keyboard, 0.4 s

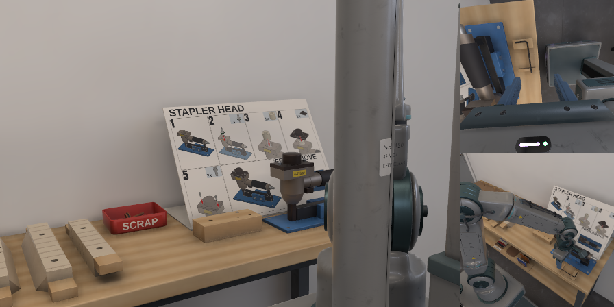R 271 218 982, 0 100 -1, 48 -1 -88, 60. Camera 355, 0 18 98, 100 3 0

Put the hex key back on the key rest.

esc
